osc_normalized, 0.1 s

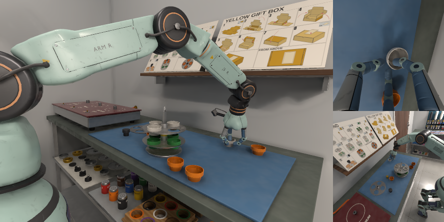R 671 -143 38, 29 22 -93, 89 -41 18, 22, tips 0 -19 146, 17 10 147, -16 9 146. Base. Camera -63 -448 291, 72 68 -17, 69 -72 2

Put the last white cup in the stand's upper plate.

[0.000, 0.000, 0.000, 0.000, 0.000, 0.000, 0.78, 0.000, 0.032, 0.000, -0.031, -0.018, 0.000, 0.024, -0.014, 0.006, 0.000, 0.000, 0.000]
